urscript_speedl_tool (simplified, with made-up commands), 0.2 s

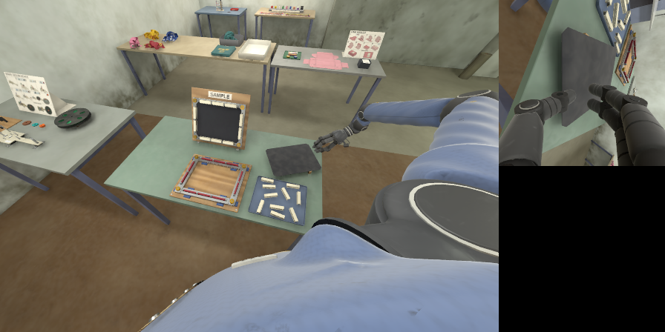R 436 786 732, -76 63 -14, -62 -78 -12, 21, tips 0 -22 177, 15 21 178, -15 21 178. Base. Camera 872, 0 80 60, 100 1 0

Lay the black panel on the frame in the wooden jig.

speedl(in_tool([-0.009, -0.078, -0.046, -0.24, 0.02, -0.01]), a=5)
rq_move(221)
set_thumb([0.000, 0.000, 0.000])
set_index([0.000, 0.000, 0.000])
set_middle([0.000, 0.000, 0.000])
set_base([0.000, 0.000, 0.00])
